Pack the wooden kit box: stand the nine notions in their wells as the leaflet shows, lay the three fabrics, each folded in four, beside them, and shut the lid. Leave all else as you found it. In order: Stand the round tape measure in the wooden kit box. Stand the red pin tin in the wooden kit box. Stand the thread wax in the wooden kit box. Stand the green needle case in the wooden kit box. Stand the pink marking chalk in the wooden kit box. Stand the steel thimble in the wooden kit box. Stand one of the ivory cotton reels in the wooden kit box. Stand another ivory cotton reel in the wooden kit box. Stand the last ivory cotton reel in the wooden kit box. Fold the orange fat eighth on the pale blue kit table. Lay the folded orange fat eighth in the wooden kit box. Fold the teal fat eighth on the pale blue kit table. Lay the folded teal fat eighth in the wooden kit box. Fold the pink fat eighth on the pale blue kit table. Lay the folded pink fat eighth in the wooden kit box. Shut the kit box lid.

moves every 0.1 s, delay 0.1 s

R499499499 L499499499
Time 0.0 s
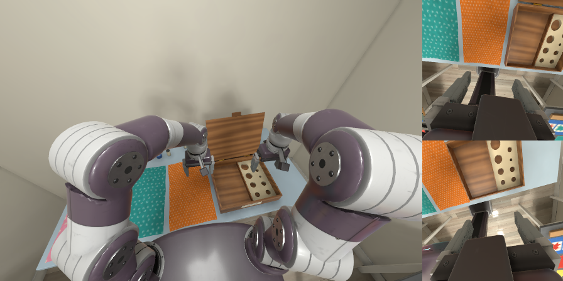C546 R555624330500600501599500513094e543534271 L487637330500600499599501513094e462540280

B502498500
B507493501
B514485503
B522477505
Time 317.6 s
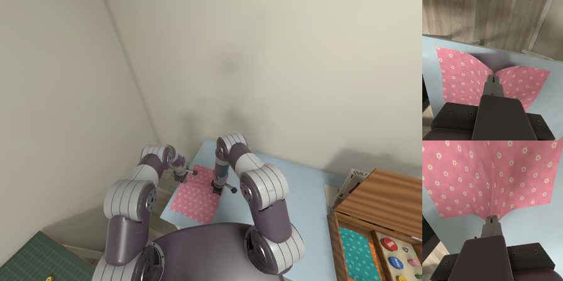C546 R511710341500600500537500593002e517584325 L455711358500600501536499593002e453592321

R495465482 L495465483
R494467479 L494466479
R493468477 L493468477
R492470476 L492470475
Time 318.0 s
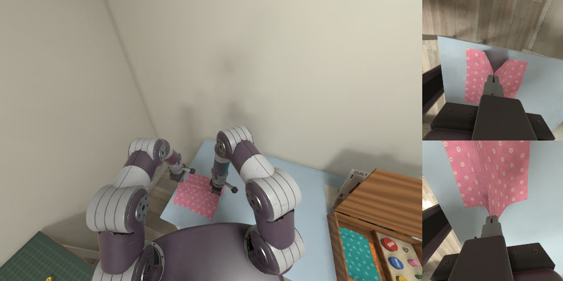C546 R508695333500600500537500593002e516571316 L452696350500600501536499593002e451578314

R492471476 L492471475
R492472475 L492472474
R492471474 L492471474
R492471474 L492471474
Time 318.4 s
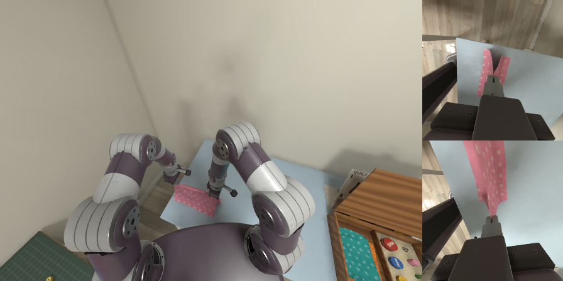C546 R505683323500600500537500593002e516560305 L449684340500600501536499593002e449566304

R493472474 L492471474
R493474476 L492473476
R493477479 L493476478
R495481483 L494481482
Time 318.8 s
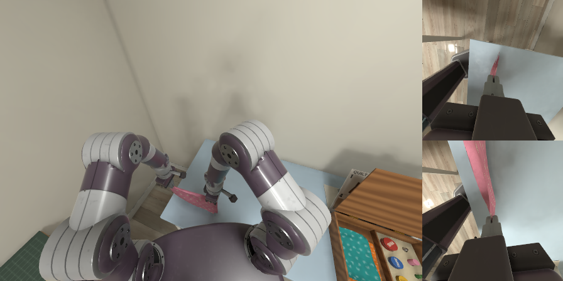C546 R502673315500600500537500593002e518551294 L446674331500600501536499593002e447556294

R496485487 L496486487
R498492492 L498492493
hold
hold
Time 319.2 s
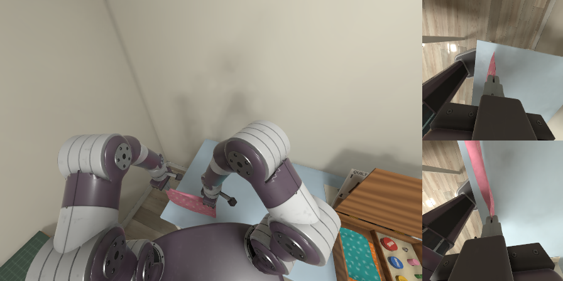C546 R500668310500600500537500593002e520548290 L444669327500600500536500593002e447553290

R500499500
L501499499
hold
hold
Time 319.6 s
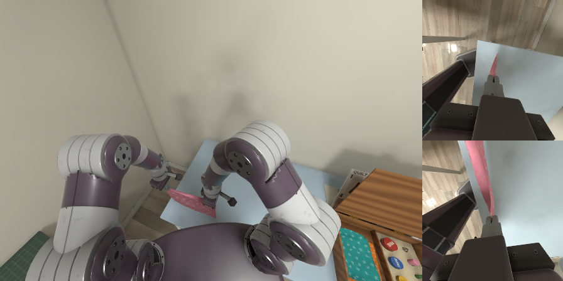C546 R500668310500600499537501593002e520548290 L445669327500600500536500593002e447553290

hold
hold
hold
hold
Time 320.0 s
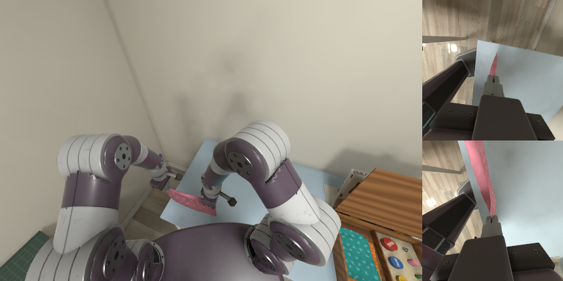C546 R500668310500600499537501593002e520548290 L445669327500600500536500593002e447553290

hold
hold
hold
hold
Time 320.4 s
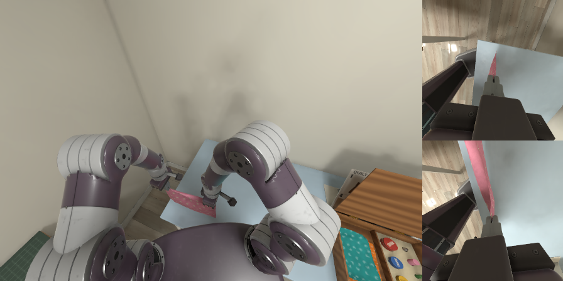C546 R500668310500600499537501593002e520548290 L445669327500600500536500593002e447553290

hold
hold
hold
hold
hold
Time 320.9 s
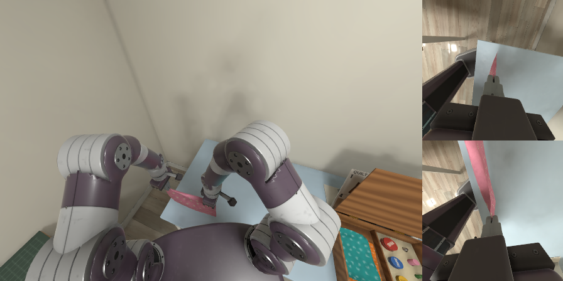C546 R500668310500600499537501593002e520548290 L445669327500600500536500593002e447553290

hold
R502507503 L502507503
R504515508 L504515508
R507522515 L506522515
R508526519 L508526520
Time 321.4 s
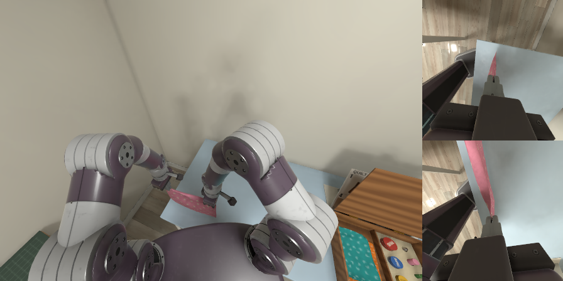C546 R501672313500600499537501593002e517552296 L445673329500600499536501593002e447558296

R510528522 L509528523
R510526523 L510527524
R511525524 L511526524
R511525524 L511525524
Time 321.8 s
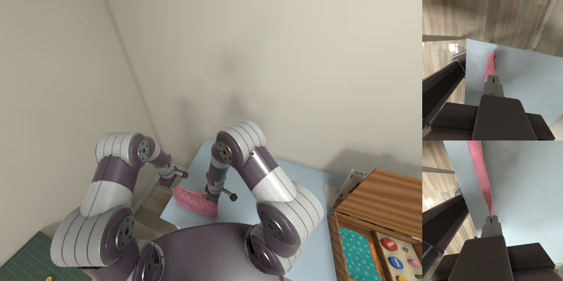C546 R505684322500600499537501593002e516562307 L449685339500600499536501593002e449568306

R510526524 L511525524
R510526524 L510525524
R510525524 L510525524
R510525525 L510525525
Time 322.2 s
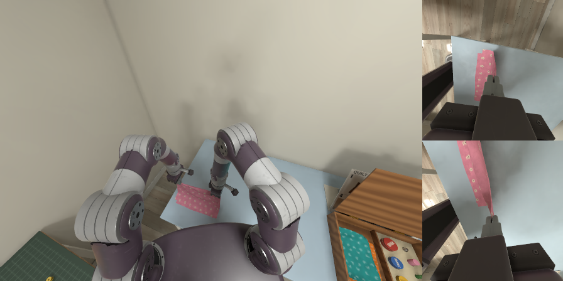C546 R509695332500600499537501593002e517572318 L453696349500600499536501593002e452580315

R510525525 L510525525
R510525524 L510524525
R510525524 L511525525
R510525525 L511525525
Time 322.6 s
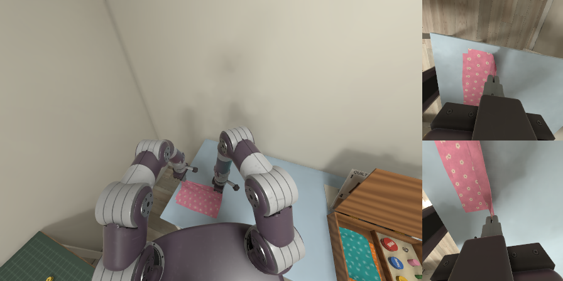C546 R514707344500600499537501593002e520583326 L458708361500600499536501593002e455594322

R510525525 L510525525
R510526525 L509525525
R510526524 L510525524
R509525523 L510525523
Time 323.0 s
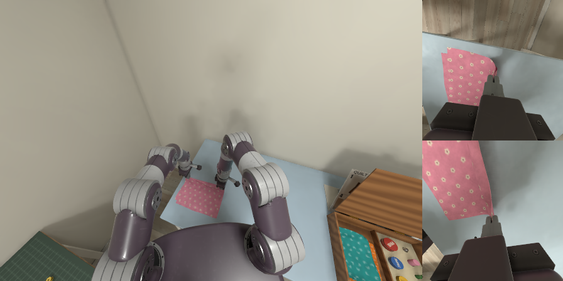C546 R517717353500600499537501593002e524596333 L461718370500600499536501593002e457609326

R508522521 L508522521
R507519517 L506519517
R506516513 L505516514
R504514511 L505515511
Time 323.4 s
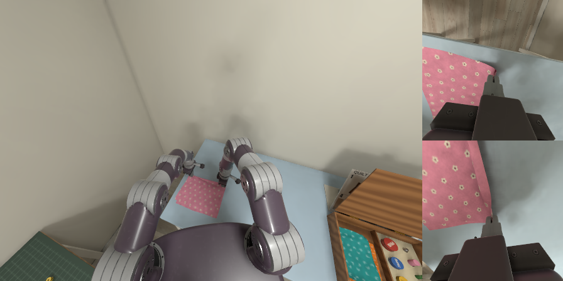C546 R521727362500600499537501593002e527606336 L465728379500600499536501593002e458625327

R503512509 L504512509
R503509506 L502508506
R502504503 L501504503
hold
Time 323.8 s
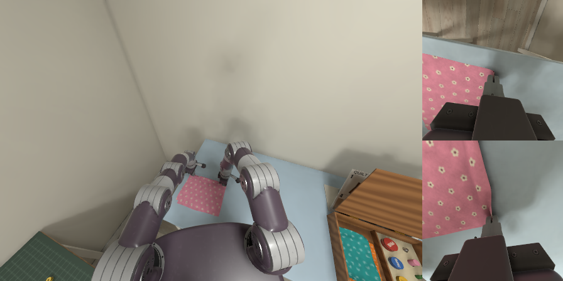C546 R522731365500600499537500593002e528611337 L466733382500600500536500593002e459634327

hold
hold
R499499499
hold
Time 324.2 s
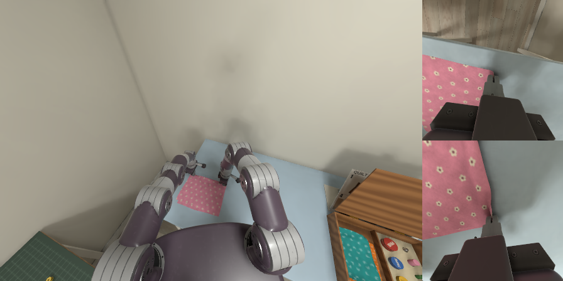C546 R522731365500600500537500593002e528611337 L466733382500600500536500593002e459634327

R498499499 L499498498
hold
hold
hold
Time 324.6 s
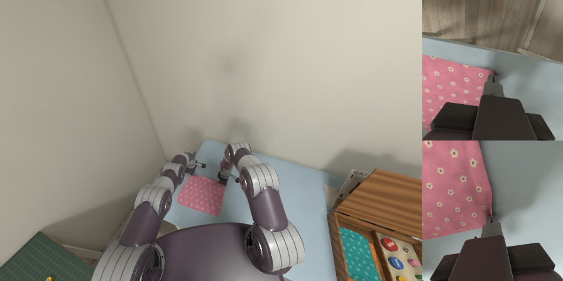C546 R522731365500600500537500593002e527611337 L466733382500600500536500593002e459633327

hold
R500499500500500500515 L500499499500500500515
hold
R500499499
hold
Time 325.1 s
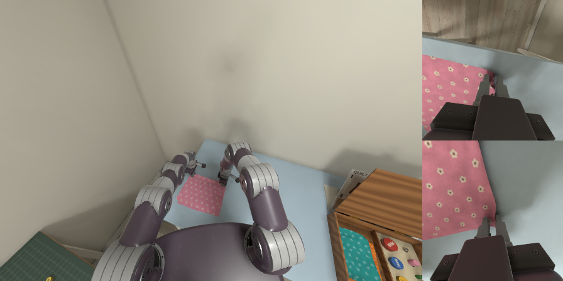C546 R522731365500600499537500593017e527611337 L466733382500600500536500593017e459634327

R500499500 L500498500
R501499503 L501498502
R503498507 L503497506
R504496510 L505496509
R502486510 L504487506e502497505
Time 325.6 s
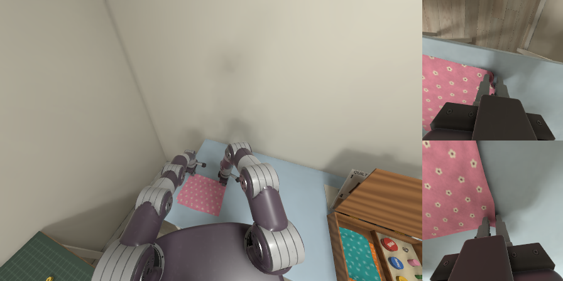C546 R523731368500600499537500593017e528611338 L467732385500600500536500593017e459639326

R498473506 L503473499
R494468503500503500503 L502466491501503500503
R491475502500508500500 L501472482500508500500
R490485501500512500503 L500482476500512500504
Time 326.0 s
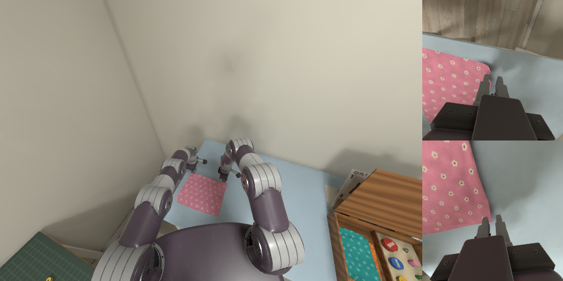C546 R521720371500600500541500591020e528603337 L468722383500600500541500591020e460620329

R491492502500516500500 L500489474499516500500
R491494503500518500504 L500494471499518500503
R491495503500518500500 L500496470499518500500
R490495502500518500503 L500496469500518500504
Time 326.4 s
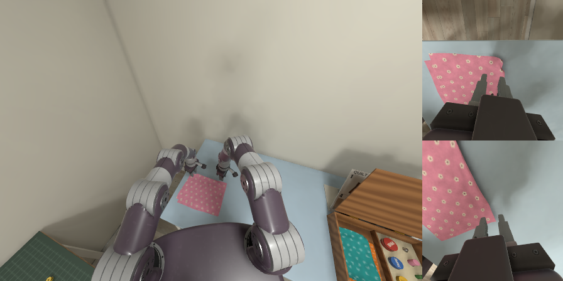C546 R518718372500600500559500580027e525601337 L468719373500600500559500581026e461607327

R490496502500517500500 L501495470500518500500
R489497502501517500504 L501496470499518500503
R489498502501518500500 L501497470499518500500
R489498502500518500503 L501497470499518500504
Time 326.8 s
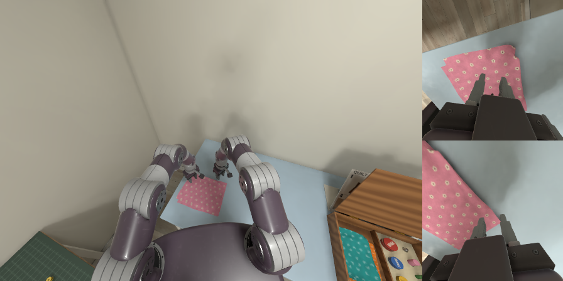C546 R513717373500600500580500560034e523601336 L469717359501600501580499560033e462599325

R489498503500518500500 L502498471500518501500
R489499503500518500500 L502499472500518501500
R489499503501518500500 L503499473499518500500
R489499502501518500500 L503500474499518500500
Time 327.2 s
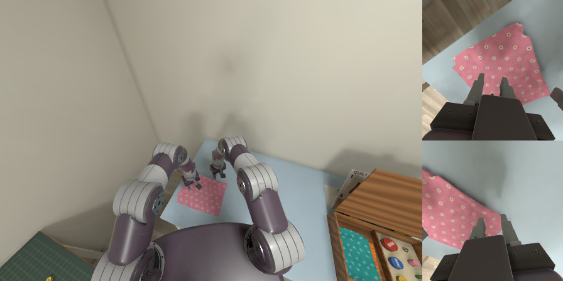C546 R508717375500600500593500537037e520603336 L470716348500600500593500537037e464595322

R489500502500517500500 L503501476500518500500
R488500502500517500500 L503501476500518500500
R488501502500518500500 L504502476500517500500
R488501502500518500500 L504502476500518500500
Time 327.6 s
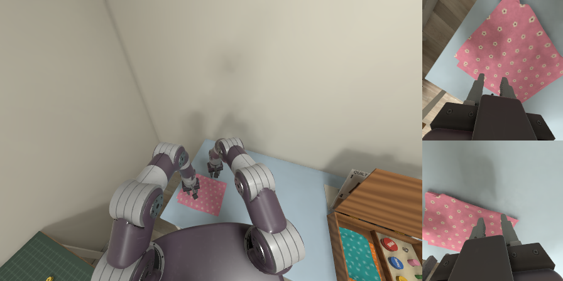C546 R504717376500600500599500515037e517605336 L471717339500600500599500515037e466593319

R489501503500518500500 L504502477500518500500
R489502503501518500500 L505503477499518500500
R489502502501517500500 L505503476499517501500
R489502502500517500500 L505503478500517501500
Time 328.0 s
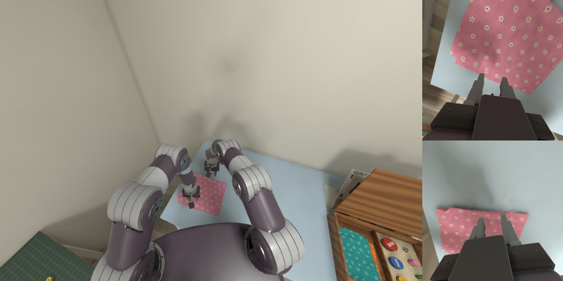C546 R498718377500600500599500486037e515608336 L473719329500600500599500486037e469593317

R490501502500516501500 L504502479500516500500
R491501502501513501500 L503502482500514500500
R493501501501510500500 L503502485500510500500
R495500500500507500500 L502501490500506500500
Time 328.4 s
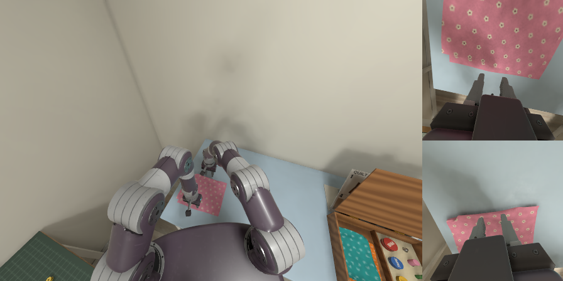C546 R495719378500600500595500468037e513610336 L474720322500600500595500468037e472593315

L501500495500503500500
hold
hold
hold
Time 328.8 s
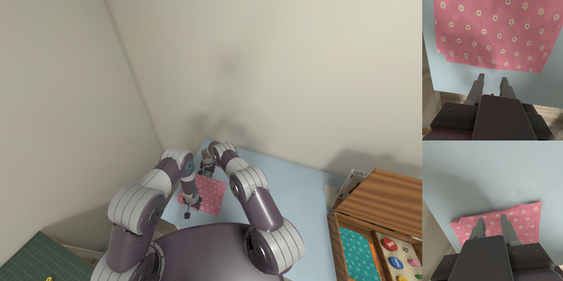C546 R494719378500600500593500464037e513610336 L475720321500600500593500464037e472593315

hold
hold
R501499499
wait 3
R500507498 L500507501e501508507
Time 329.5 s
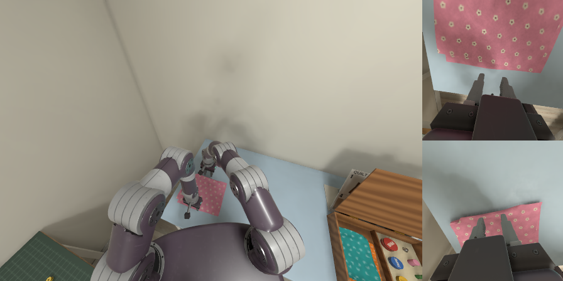C546 R494719379500600500593500464037e513610336 L475720321500600500593500464037e472593315

R499516496 L499517503e503517512
R499524496501500499500 L499525504
R499526497 L500527504
R499522497 L500522502
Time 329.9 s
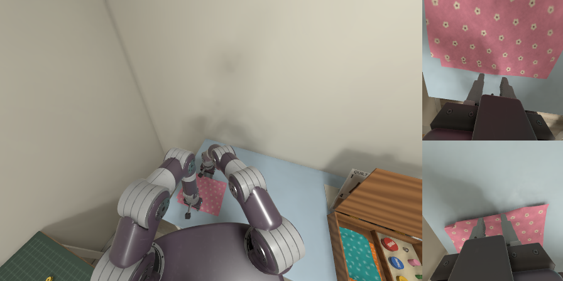C546 R494729377501600500593500464037e512618335 L475730323500600500593500464037e473602318

R500517497 L500517500
R500512498 L500511499
R501510498 L500507499
L500504499
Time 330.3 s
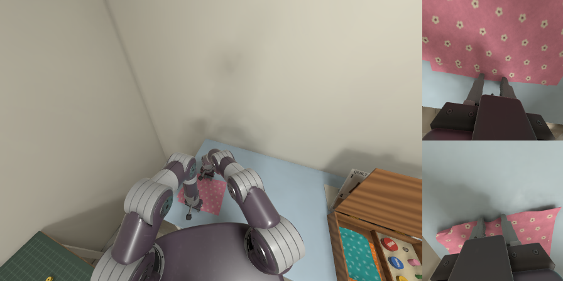C546 R494732378500600501593500464036e512623336 L475734324500600500593500464037e473607320

R501505499
hold
hold
R501505498500501499490 L499504499500500500490
R501505498500501499490 L499504499500500500490
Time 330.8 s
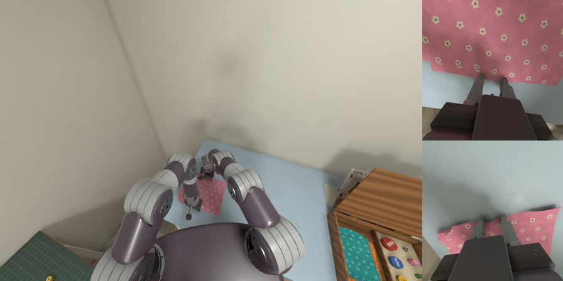C546 R494732378500600501593500464036e512623336 L474734324500600501593500464028e473607320

R501505499500500499490 L500504499499500500490
R501505498499500499490 L500504499499500500490
R501505498499500500490 L499504499500500500491
R502505498500500500491 L499504499500500500491
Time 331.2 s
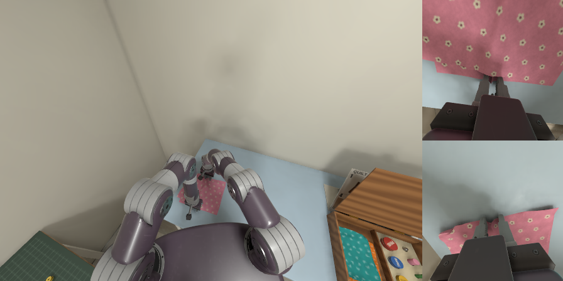C546 R493732379500600500593501464017e512624336 L475734324500600501593500464009e473607320

R502505498500500499491 L500504499500500500495
R501505497500500499495 L500504499499500500495
hold
R502505497
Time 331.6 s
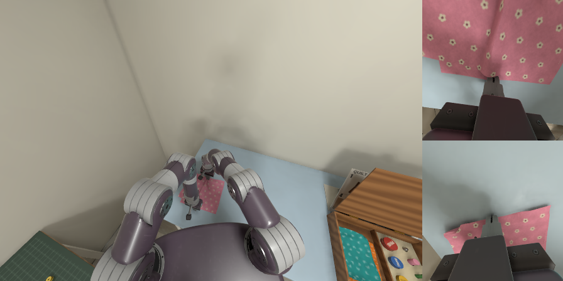C546 R493732379500600501593501464002e512623336 L475734324500600500593500464002e473607320

hold
hold
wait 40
R502501497499500499500 L500499499
R501495497 L500494498500501501500
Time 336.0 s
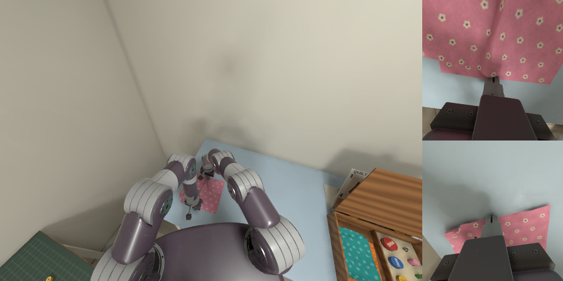C546 R494732378500600500593500464002e512623336 L475734324500600500593500464002e473607320

R500487498 L499486498
R499479498500500500500 L499480497
R499474496 L498475496
R497471495 L498472496
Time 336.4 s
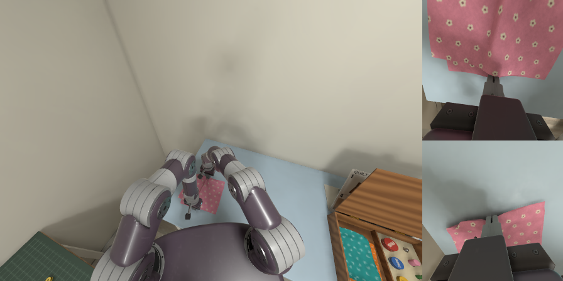C546 R493724376500600500593500464002e512615335 L474725322500600500593501463002e473599318

R496469496 L497470496
R496470496 L496470496
R496468496 L496469495
R496467495 L496469495
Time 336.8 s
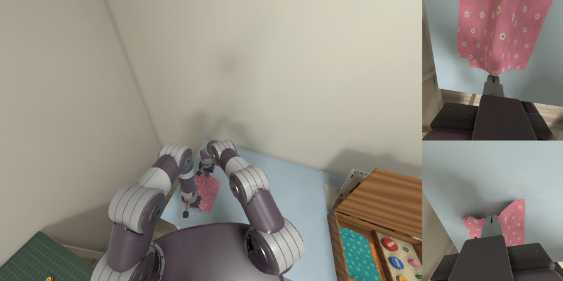C546 R492711375500600500593500464002e511603334 L473712321500600500593500463002e471587315

R496468495 L496469494
R496469495 L496469494
R496471495 L496471495
R497473496 L496474495
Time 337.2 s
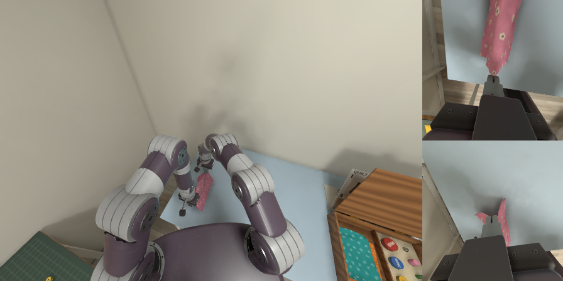C546 R490699373500600500593500464002e511592331 L471699319500600500593500463002e469574312

R497479497 L497480496
R498484498 L498485497
R499491498 L499492498
hold
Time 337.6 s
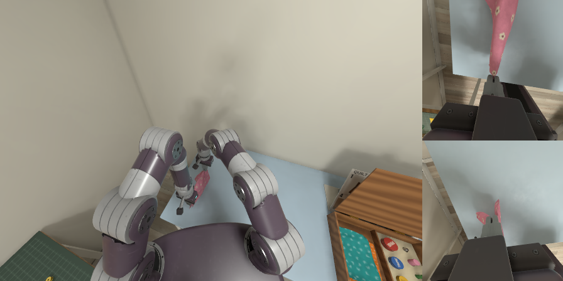C546 R489693373500600500593500464002e511587329 L470694318500600500593500463002e468568311

hold
hold
hold
hold
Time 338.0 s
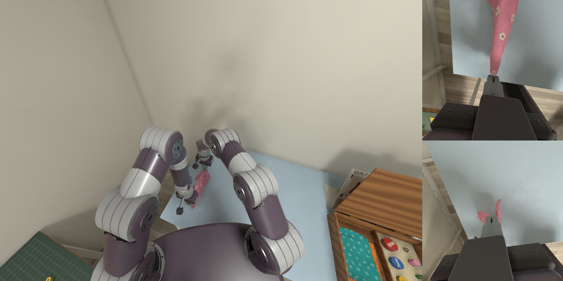C546 R489693373500600500593500464002e511587329 L470694318500600500593500463002e468568311

hold
L501500499
hold
hold
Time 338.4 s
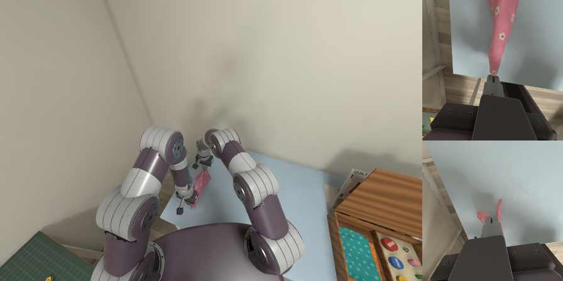C546 R489693373500600500593500464002e511587329 L470694318500600500593500463002e468568311

hold
hold
hold
hold
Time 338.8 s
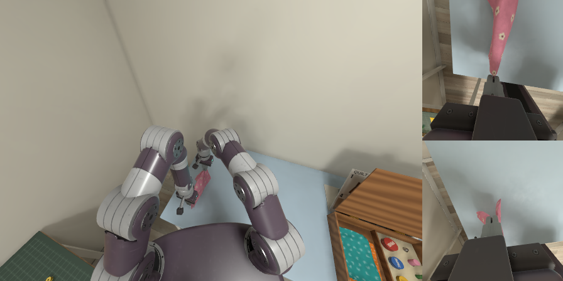C546 R489693373500600500593500464002e511587329 L470694318500600500593500463002e468568311

hold
hold
hold
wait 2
B499498500
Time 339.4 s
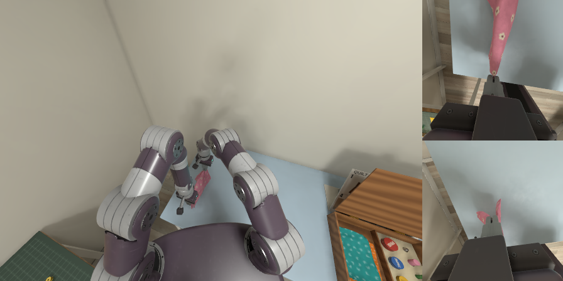C546 R489693373500600500593500464002e511587329 L470694318500600500593500463002e468568311

B497494500
R501499499 B494489500
R502499499500500500500 B491484500
B488478500
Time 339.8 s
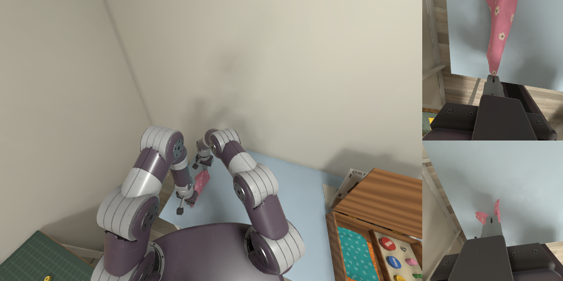C546 R490693372501600499593499464002e512587329 L471695318500600500593500463002e469568311

B485473500
B482468500
B480463500
B478459501
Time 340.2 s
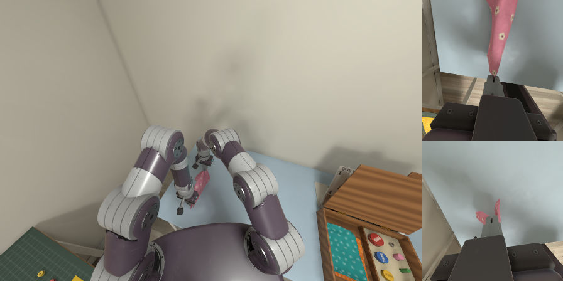C546 R490693373501600499593499464002e509587330 L471694318500600500593500463002e467568312

B475456501
B473451500
B471448500
B469444500
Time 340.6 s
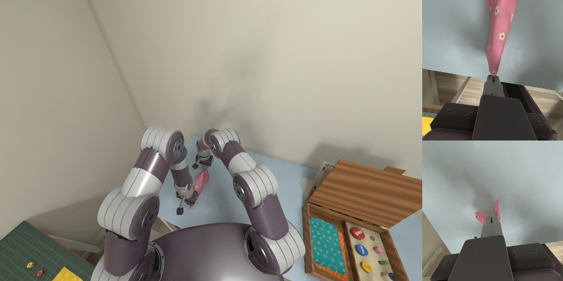C546 R490693373501600499593499464002e511587329 L471695318500600500593500463002e469568311

B468442501
B467439501
R501499499 B465437500
B464435500
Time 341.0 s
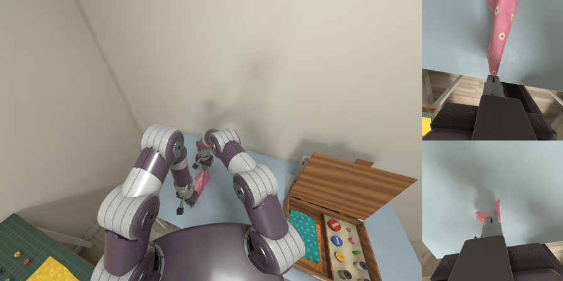C546 R489693372501600499593499464002e507587330 L470695318500600500593500463002e465568312

B464434500
B463432501
B462432501
B463433500
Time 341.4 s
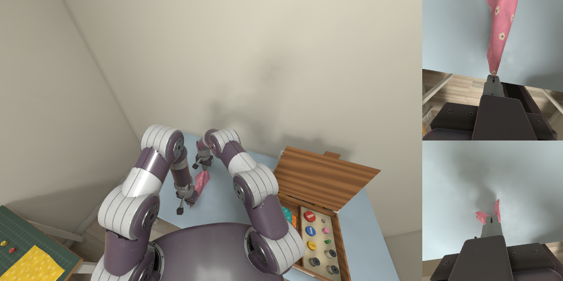C546 R489693373500600499593499464002e507587331 L470694318499600500593501463002e464568313

B463433500
B463433501
B464435501
B465436500
